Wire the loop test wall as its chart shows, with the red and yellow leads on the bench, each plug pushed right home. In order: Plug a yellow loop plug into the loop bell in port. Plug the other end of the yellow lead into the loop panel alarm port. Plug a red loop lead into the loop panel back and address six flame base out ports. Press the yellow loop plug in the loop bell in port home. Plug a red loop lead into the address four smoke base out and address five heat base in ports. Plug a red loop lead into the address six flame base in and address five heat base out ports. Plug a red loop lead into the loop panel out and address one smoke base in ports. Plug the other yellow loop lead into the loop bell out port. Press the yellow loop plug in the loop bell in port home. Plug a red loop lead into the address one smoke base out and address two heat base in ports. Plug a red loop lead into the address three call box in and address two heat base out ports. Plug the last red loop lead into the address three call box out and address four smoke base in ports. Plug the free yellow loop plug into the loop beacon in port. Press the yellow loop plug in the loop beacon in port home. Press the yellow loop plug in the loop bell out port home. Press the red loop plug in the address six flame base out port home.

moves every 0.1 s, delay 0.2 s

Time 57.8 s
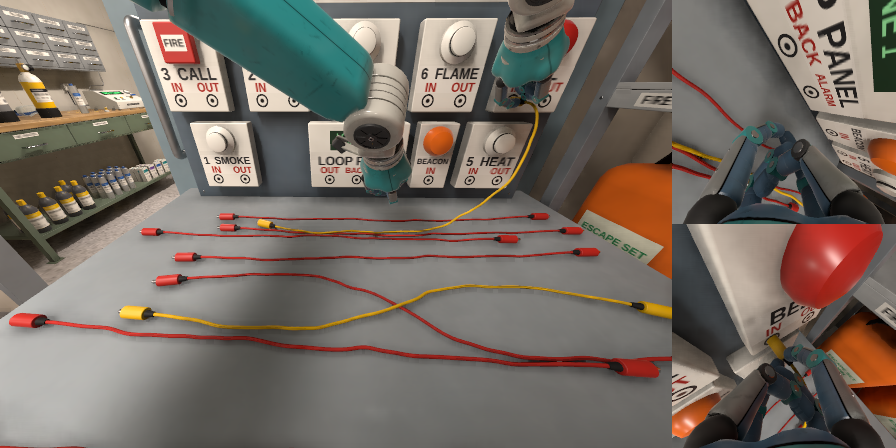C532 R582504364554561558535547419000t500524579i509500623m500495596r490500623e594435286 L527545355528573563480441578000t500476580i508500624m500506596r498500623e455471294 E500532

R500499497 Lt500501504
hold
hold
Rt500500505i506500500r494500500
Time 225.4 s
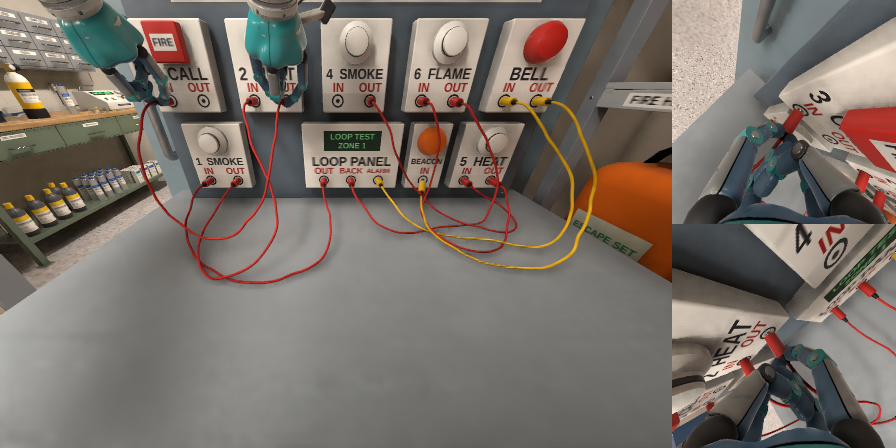C532 R476504363485580559490558419000t500523579i509500624m500494596r493500623e541448291 L421505362499580560499440580000t500476579i508500624m500505596r492500624e388433274 E500532

R501500504t500500506i492500497r505500499 L500499503t500500506i492500497r507500497
R500499501i492500496r507500499 L500499501i491500496r508500496
L499499501
hold
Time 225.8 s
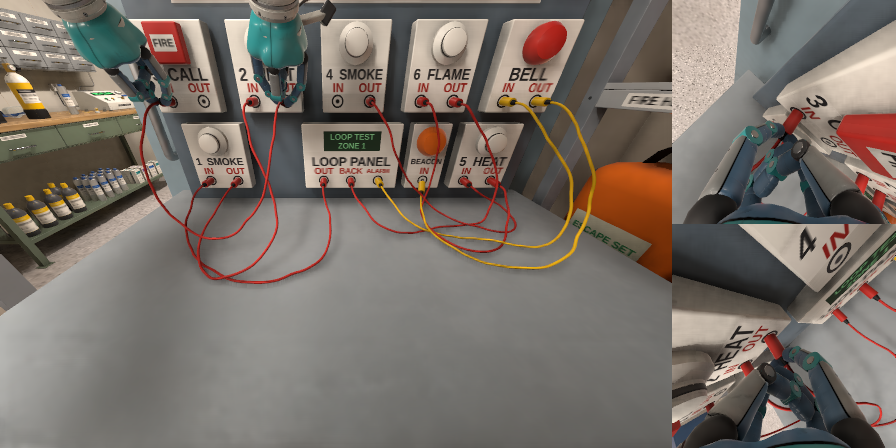C532 R476504363485580559490558419000t500523579i507500624m500494596r490500624e542448290 L421505363499580560499440580000t500476579i508500624m500506596r492500624e387433274 E500532

hold
Rt500500504i500500499r503500498 Lt500501504i506500500r494500500
R501500502i502500499r501500498
Ri503500499 L500499501i506500500r494500500
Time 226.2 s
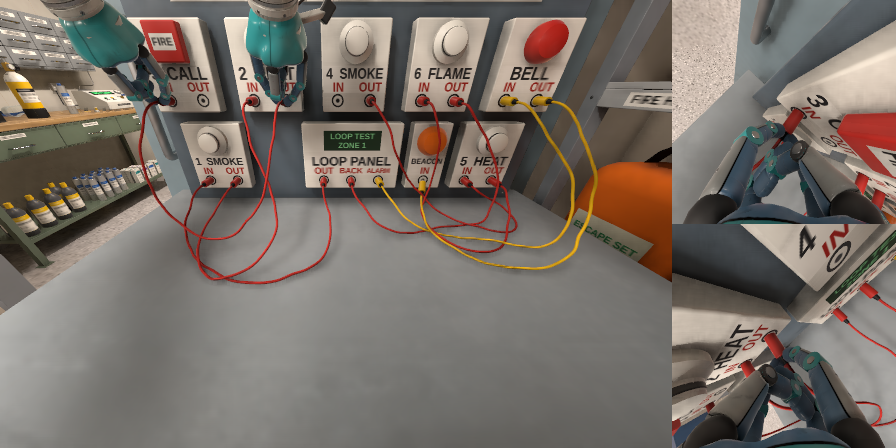C532 R476504363485580559490558419000t500524580i508500625m500495596r491500625e542448290 L421505362499580560499440580000t500476580i508500624m500505596r492500624e387433273 E500532

Rt500500505i501500499r502500498 Li507500500r494500500
Ri497500498r504500497 Lt500500505i504500500r493500500
Ri494500497r505500497 Lt500500506i502500500r497500500
Lr499500500
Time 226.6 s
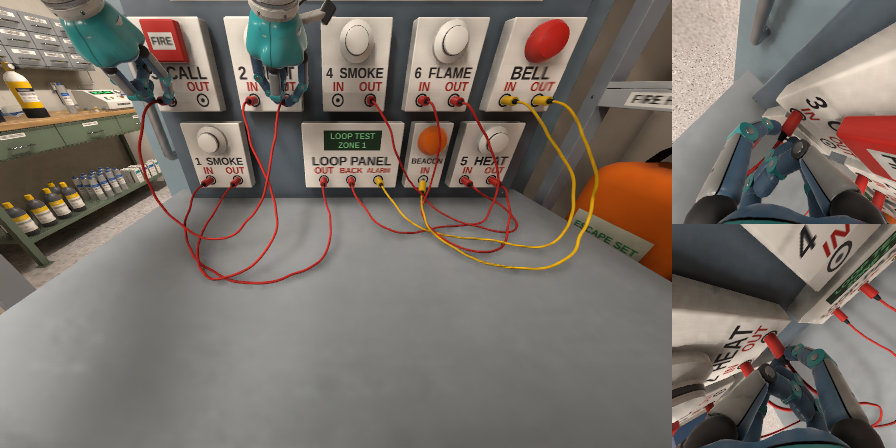C532 R476505363485580559490558419000t500524579i510500624m500494596r492500623e542448290 L421505363499580560499440580000t500477579i515500623m500506596r485500624e387433273 E500532

Lr501500500
Rt500500504i496500500r501500501
Ri494500499r503500501 Lt500500504i501500500
Rr505500500
